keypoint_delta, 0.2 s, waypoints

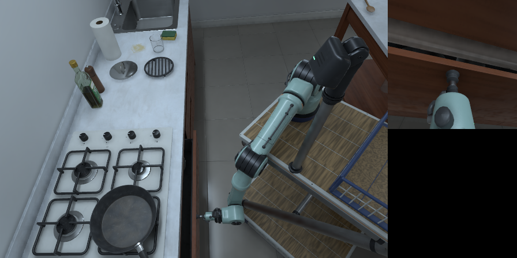R -102 1232 376, -100 5 0, -2 -46 89, 0. Camera 1392, -7 80 59, 100 9 0

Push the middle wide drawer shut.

R475499499500502501500502502
